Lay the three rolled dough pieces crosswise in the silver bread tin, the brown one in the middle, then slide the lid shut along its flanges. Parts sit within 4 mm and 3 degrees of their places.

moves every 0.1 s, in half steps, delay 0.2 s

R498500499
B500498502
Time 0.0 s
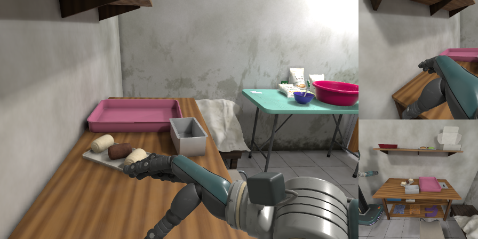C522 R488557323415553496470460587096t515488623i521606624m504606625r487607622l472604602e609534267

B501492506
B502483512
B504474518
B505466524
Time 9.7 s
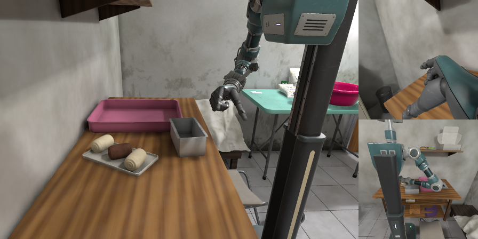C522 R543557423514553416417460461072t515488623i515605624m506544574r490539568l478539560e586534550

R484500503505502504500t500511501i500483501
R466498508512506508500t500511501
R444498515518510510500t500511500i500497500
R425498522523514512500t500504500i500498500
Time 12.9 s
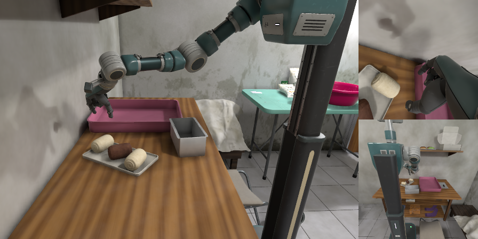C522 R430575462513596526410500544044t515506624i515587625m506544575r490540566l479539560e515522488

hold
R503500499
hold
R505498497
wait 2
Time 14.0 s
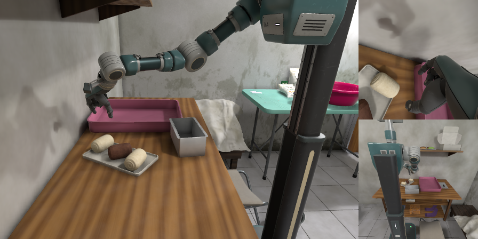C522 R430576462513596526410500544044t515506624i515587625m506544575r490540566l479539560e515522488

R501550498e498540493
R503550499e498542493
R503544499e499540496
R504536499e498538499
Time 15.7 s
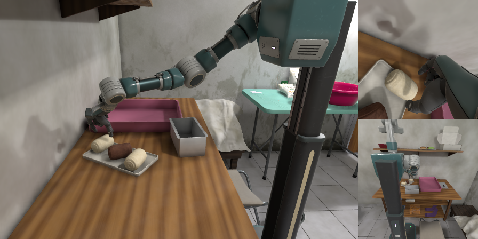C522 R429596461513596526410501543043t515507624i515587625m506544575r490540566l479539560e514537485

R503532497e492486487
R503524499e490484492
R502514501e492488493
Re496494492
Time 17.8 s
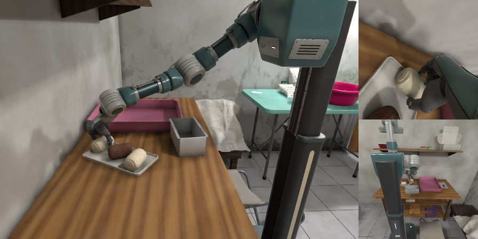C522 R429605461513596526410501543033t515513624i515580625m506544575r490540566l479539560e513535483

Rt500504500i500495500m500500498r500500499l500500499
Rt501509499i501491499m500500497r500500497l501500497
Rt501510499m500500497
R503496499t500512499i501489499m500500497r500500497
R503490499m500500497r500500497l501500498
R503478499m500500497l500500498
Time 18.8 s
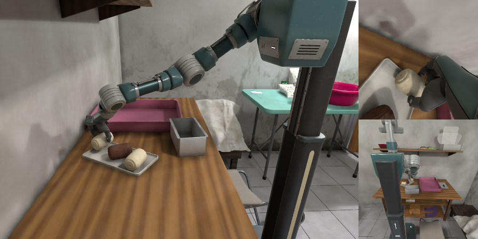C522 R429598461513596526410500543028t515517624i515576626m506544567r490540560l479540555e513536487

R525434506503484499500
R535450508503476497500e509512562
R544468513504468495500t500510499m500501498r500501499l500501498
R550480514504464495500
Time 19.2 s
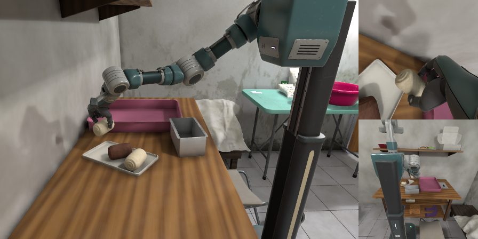C522 R433584462511595528406501533025t516519624i515574625m506544565r490541557l478540553e514538497

R554486516504462495500
R554486514504462495500r499501499
R553484513504462495500
R553484513504462495500
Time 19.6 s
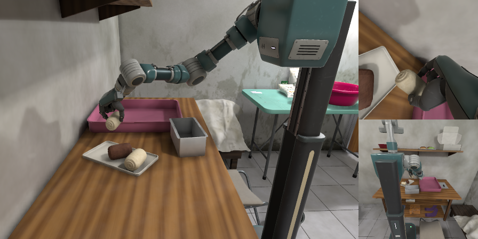C522 R443581466505594533400503507024t516520624i516573625m506545563r490542557l478541551e520542512

R554484516504462495500t500509498i501489498r500501499
R554486516502462494500
R552486515501462496500
R552486515504462495500e525482565
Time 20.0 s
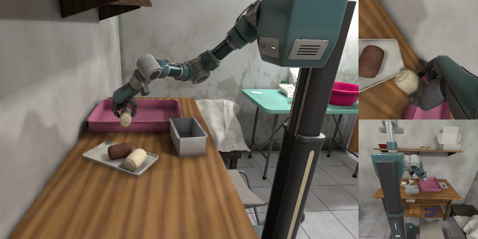C522 R453578470499594535402506480023t516521624i516572625m506545563r490543556l478541551e525542526

R552484515504462495500e523478564
R554484516504462495500
R554488516504462495500
R552490515504462495500
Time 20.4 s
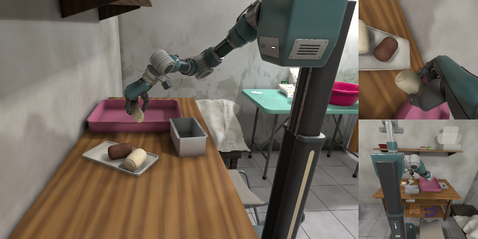C522 R463575473491593536412510454023t516521624i516572625m506545563r490543556l478541551e531539539

R552496515504462495500
R554500516504462495500
R554502516502462494500
R551506517502462494500
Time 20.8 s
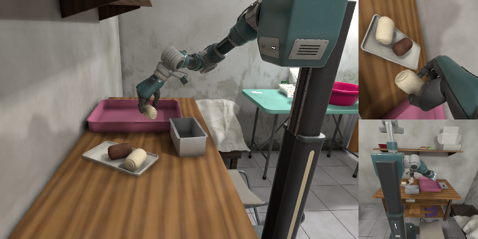C522 R474575477484592535428514432023t516521624i516572625m506545563r490543556l478541551e537534550

R551508517504462495500
R552508515504462495500
R554506516504462495500
R553506518501462496500
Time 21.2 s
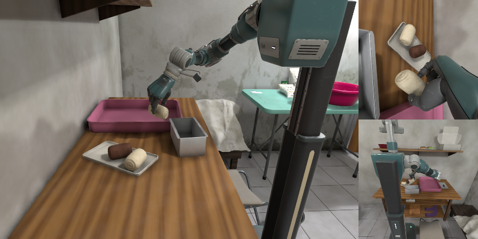C522 R484576481478592532450517415023t516521624i516572625m506545563r490543556l478541551e543527560

R553506518501462496500
R551508517504462495500
R552508515504462495500
R551508517504462495500
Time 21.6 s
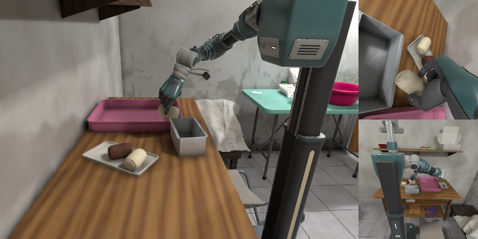C522 R494578485472592526476520405023t516521624i516572625m506545563r490543556l478541551e549519567

R553506518504462495500
R551506517504462495500
R546506513502466494500
R539506511501470496500
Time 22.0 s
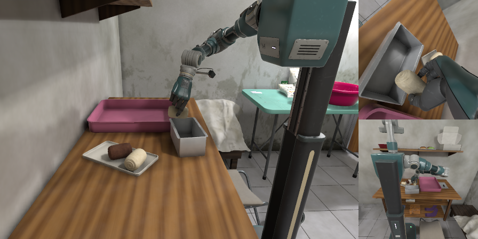C522 R504580489468592521503523403023t516521624i516572625m506545563r490543556l478541551e554511572

R528504509503478499500
R520502504503486499500
R510500501501494498500
hold
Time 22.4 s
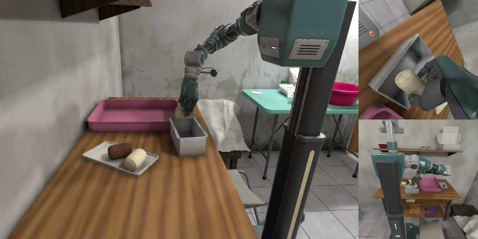C522 R510581491466593516519524405023t516521624i516572625m506545563r490543556l478541551e556507574

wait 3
R503498497
hold
R501500496
hold
hold
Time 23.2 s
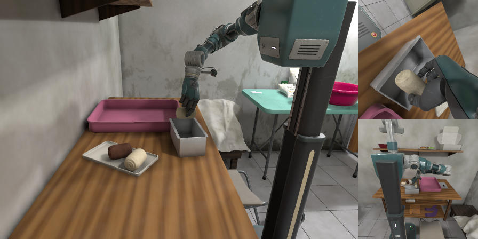C522 R510581491467593516520523405023t516521624i516572625m506545563r490543556l478541551e556507574

hold
R501502498500502500500
R496510499501504498500
R494528498
R494542498503502499500
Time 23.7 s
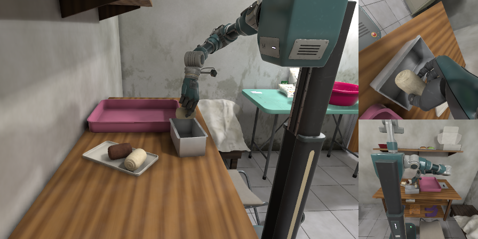C522 R510582491467593516519523405023t516521624i516572625m506545563r490543556l478541551e556508574

R498556499502502501500
R501560498500502500500
R503560499
R503552497
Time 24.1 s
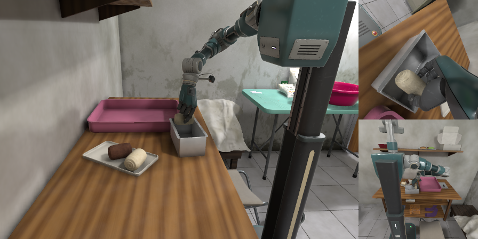C522 R508592491468593518518524405023t516521624i516572625m506545563r490543556l478541551e555514572

R503542497
R503530497
R503518499
R503510499
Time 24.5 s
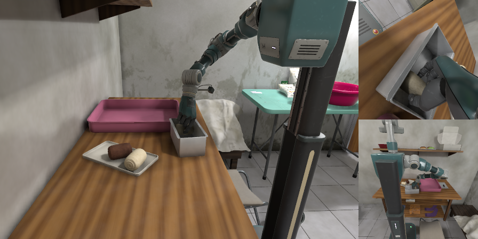C522 R509602491469593517518524405023t516521624i516572625m506545563r490543556l478541551e555519570

hold
hold
hold
R501498498t500505499i500495499
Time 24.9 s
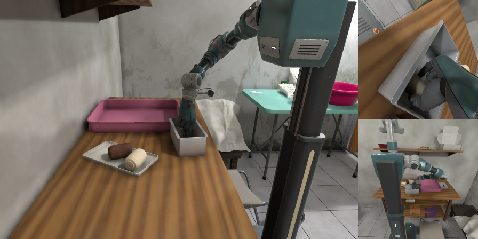C522 R509605491469593517518524405023t516521624i516572625m506545563r490543556l478541551e555520569

Rt500499500i500499500
Ri500501500
Rt500499500i500502500
Rt500498500i500502500
Rt500498500i500502500
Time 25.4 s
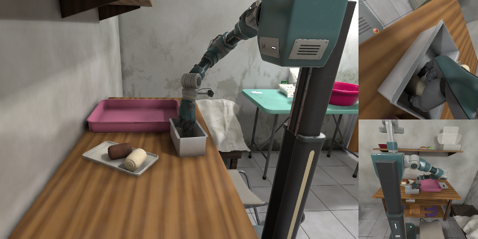C522 R508605491469593517518524405026t516519624i515574625m506545563r490543556l478541551e555520569

Rt500491500i500508500m500499504r500499504l500500502
Ri500508500m500498507r500499503l500499503
Rm500498507r500498507l501498506
Rm500500506r500499504l500499503
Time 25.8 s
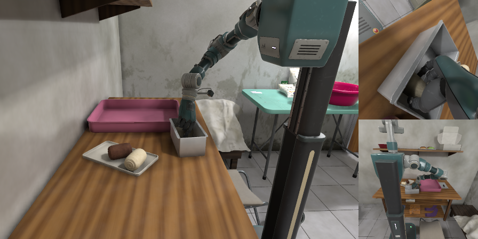C522 R508604491469593517518524405036t516512624i515581625m506543567r490542558l478541552e555520569

Rm500501504
Rm500501503r500500502l500500502
R503498499t499500500r500500502
R503496499m500500501r500500502
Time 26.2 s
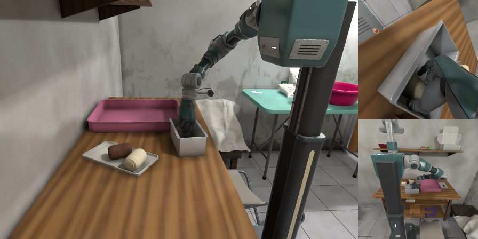C522 R508604491469593517518524405039t516510624i515583625m506543573r490541562l478540556e555520569

R503486499r500500502l501500502
R503474499
R503456499
R503440497t500499501r500500501
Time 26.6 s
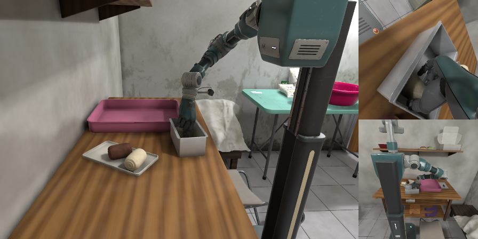C522 R509602491468593517518524405038t515510624i515583625m506543574r490541565l479540559e555518570

R499430496500502500500
R497430491499506502500
R491440482499514502500
R485458474499524502500
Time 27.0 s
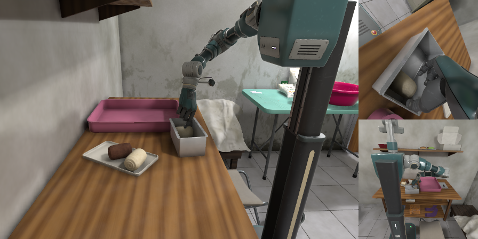C522 R508588491468593518516523404039t515509625i515583625m506543574r490541566l479540559e555512572

R479474468497530503500e483514488
R477486463496534505500t500500499
R475490462496538505500
R475492460496540505500
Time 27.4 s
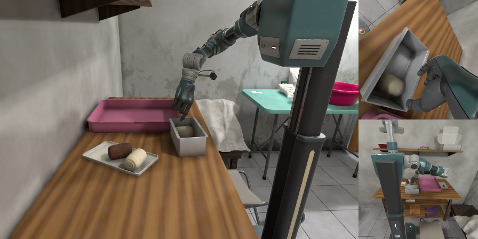C522 R504582485470593522496522402039t515509625i515583625m506543574r490541566l479540559e552516570

R473492461496538505500
R473494460498538506500
R473494461498538506500
R473494461496538505500
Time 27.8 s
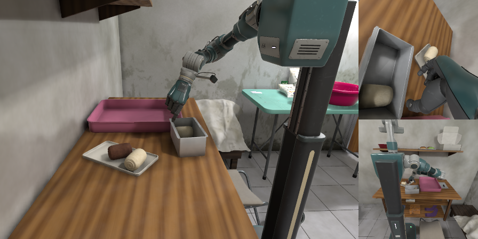C522 R498581477475593527469519407039t515509624i515583625m506543574r490541566l479540559e548526562

R475492462496538505500
R475492460496538505500
R473492460498538506500
R473494461499538504500
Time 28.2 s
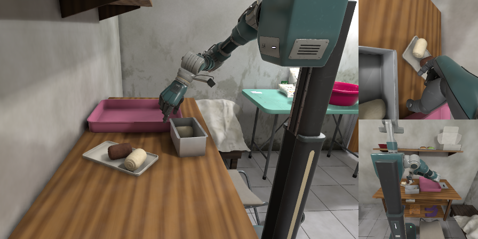C522 R493579469480593531444516419039t515509624i515583625m506543574r490541566l479540559e543537552

R473496461496538505500
R473498461496538505500
R475502462498538506500
R473504461498538506500
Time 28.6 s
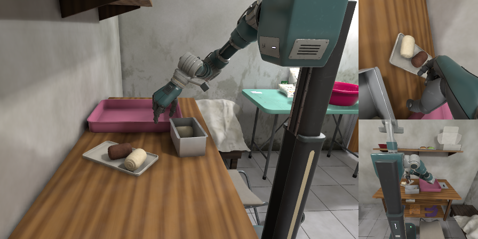C522 R487579462487593534423512437039t515509624i515583625m506543574r490541566l479540559e538545538

R473508461496538505500
R472508463496536505500
R472508463496536505500e480514434
R473506461498538506500
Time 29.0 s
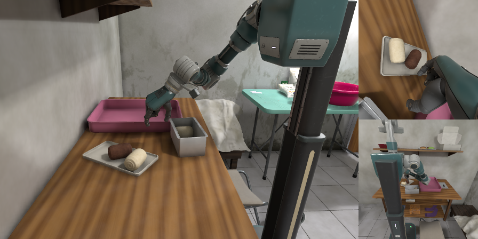C522 R481580454494594534409509460039t515509624i515583625m506543574r490541566l479540559e535551524

R473506461498538506500
R475508462496538505500
R474506464496538505500
R475506462496538505500
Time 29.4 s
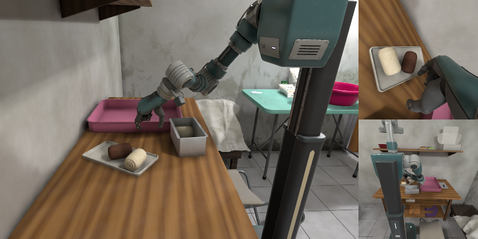C522 R475582446500594533401505486039t515509624i515583625m506543574r490541566l479540559e532553509

R473508461498538506500
R473510461499538504500
R475512467497534503500
R480522470497530503500
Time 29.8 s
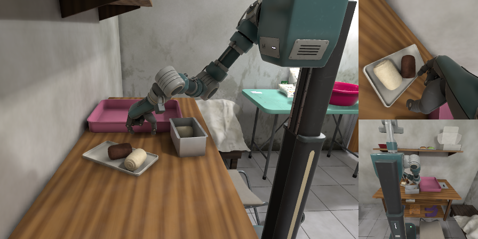C522 R470584438507595531401502514039t515509624i515583625m506543574r490541566l479540559e530553494

R486534479499522504500
R490540484499514504500
R496538492e499498491
R501530498499502502500e495496503
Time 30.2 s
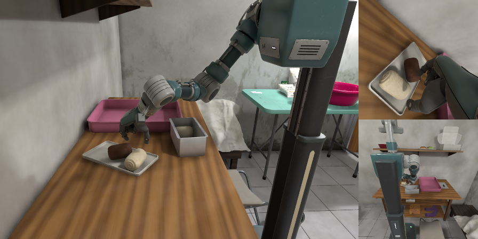C522 R466590433510596528405501530039t515509624i515583625m506543574r490541566l479540559e530552484

R502518501e494496504
R503508499e497498501
hold
hold
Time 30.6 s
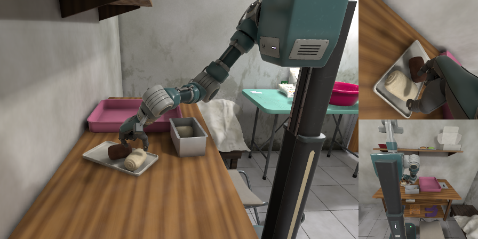C522 R466594433509596527405500531039t515509624i515583625m506543574r490541566l479540559e529552485

hold
R502504501t500498500i499503500
R500512500
R501522498i500502500
R503530497
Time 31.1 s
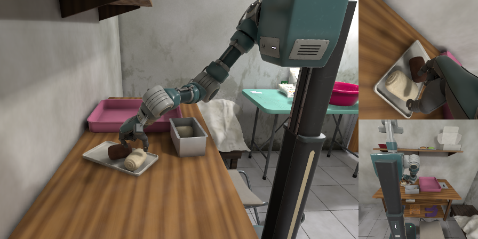C522 R466596433509596527405500531042t515508624i515586625m506543574r490541566l479540559e530552485

R503532499
R503532499
R503524499e498498499
R503518499e492496504
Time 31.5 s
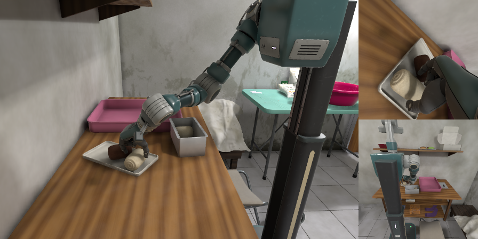C522 R466602433509596528405500531042t515508624i515586625m506543574r490541566l479540559e531553484

hold
hold
hold
hold
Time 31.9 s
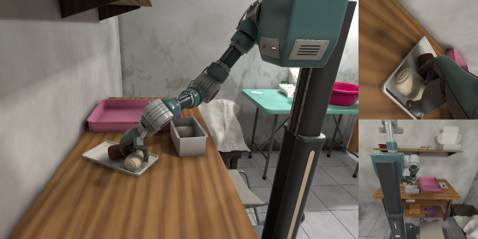C522 R466605433509596527405500531042t515507624i515586625m506543574r490541566l479540559e530552484

Rt500504500i500497500
Rt500506500i500495500
Ri500495500
Rt500504500i500495500
Rt500504500i500495500
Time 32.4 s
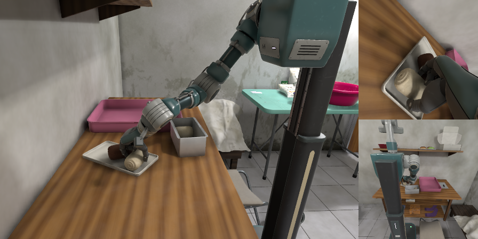C522 R466604433509596527405500531036t515512624i515582625m506543574r490541566l479540559e530552484

Rt500499500i500495500
Rt500502500i500497500
Rt501507500i501494500m500500498r500500498l500500499
R503498499t501511499i501492499m500500497r500500497l500500497
R503492499m500500497
R503482499t501511499i501489499m500500497r500500497
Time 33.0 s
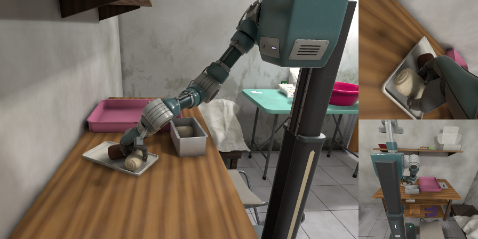C522 R466604433509596527405500531032t515514624i515578626m506544573r490541565l479540559e530552484

R503460499t500511499m500500497r500500497l501501498
R503438499500498500500m500500497l501501498
R504424501499496502500m500500497r500500497l501501498
R509422503499492502500m500500497l500500498
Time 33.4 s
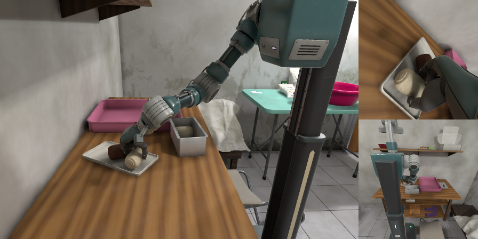C522 R466599433509596527405500531029t515516624i516576626m506544569r490541561l479540555e529552485

R516434508499484502500
R523450512499476502500t500511498i500489498m500500497r500501497l500500498e493498546
R530468516499468504500
R534478520497464503500
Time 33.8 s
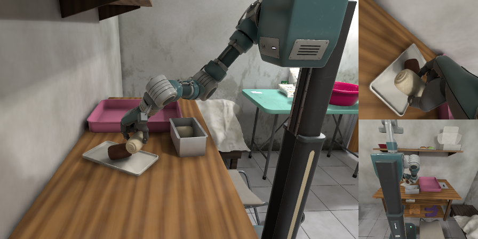C522 R468585434506596527403499522027t515518624i516575626m506544566r490540559l479540553e527551492

R535484520497462503500m500501499r500501499l500501499
R536484518497462503500
R536484518497462503500
R536484518497462503500t500509499r499501499
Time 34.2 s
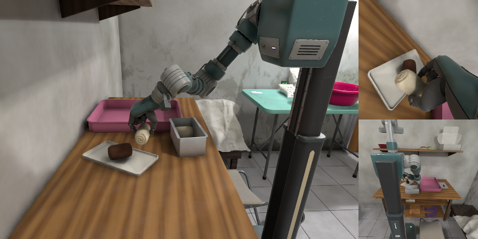C522 R474580439496597525400497497025t515519624i515573625m506544563r490542557l478541551e530553506

R535484520496462505500
R536484518496462505500t500510499i501490498e513484576
R536484518497462503500
R534484520497462503500
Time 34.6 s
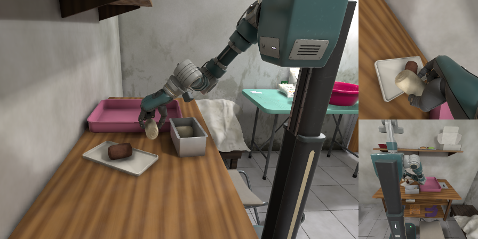C522 R481578443487597520405493470024t515520624i515573625m506545563r490543556l478542551e533551521

R534486520497462503500
R534486520497462503500
R535490520497462503500
R535494520496462505500
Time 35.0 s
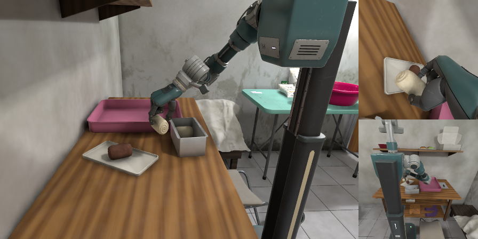C522 R487575447479597513417490445023t515521624i515572625m506545563r490543556l478542551e537546536

R535500520494462504500
R534504520495462503500
R534508520497462503500
R534508520497462503500
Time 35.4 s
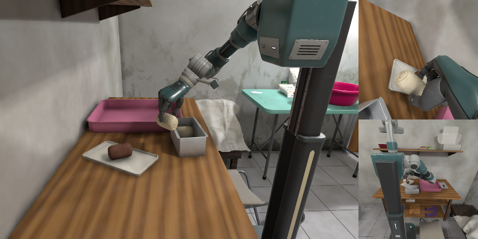C522 R494574451474596504435485425023t515521624i515572625m506545563r490543556l478542551e542538550

R535508520497462503500
R534508520496462505500e513436551
R534508520496460505500e510436546
R532508519497460503500e506438538
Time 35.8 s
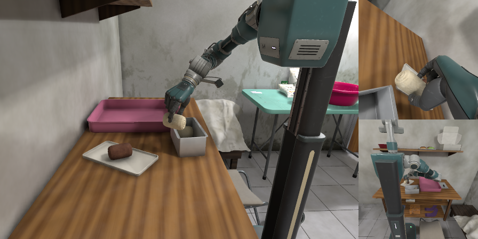C522 R500576456471596494459482411023t515521624i515572625m506545563r490543556l478542551e546527561

R534510520497462503500e503440530
R534508520497462503500e498438527
R534508520495462503500
R532508519495462503500
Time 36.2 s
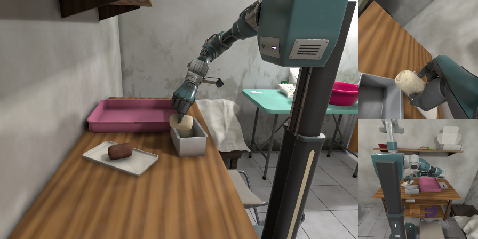C522 R507578460471594483486479403023t515521624i515572625m506545563r490543556l478542551e547515568

R528508516497466503500
R525506515497470503500
R521504507497478501500
R514500503499486502500
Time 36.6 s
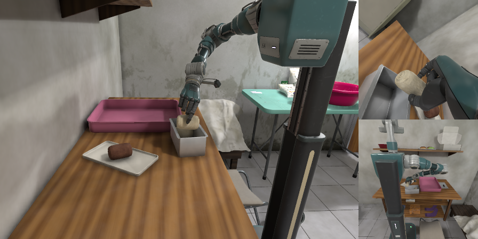C522 R512580464474593474511476404023t515521624i515572625m506545563r490543556l478542551e543504570

Re497494501
R505498497
hold
hold
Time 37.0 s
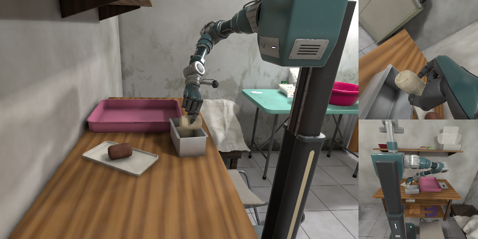C522 R514581466475592471519476405023t515521624i515572625m506545563r490543556l478542551e543502570

hold
hold
R506498496
hold
hold
